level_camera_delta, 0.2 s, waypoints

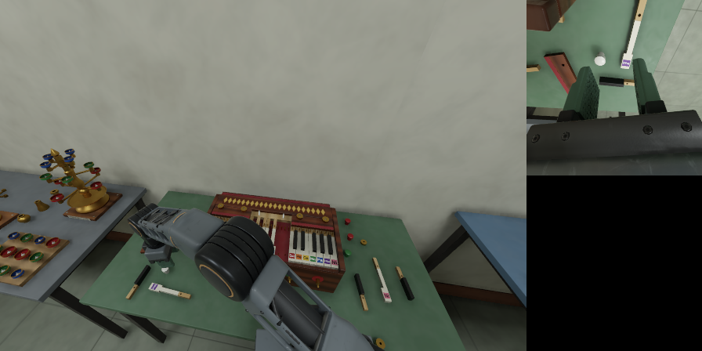R -309 605 335, 0 100 0, 11 0 -99, 40. Base. Camera 792, 0 62 79, 100 0 0

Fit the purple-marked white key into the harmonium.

R460550491501518501500 B500500500
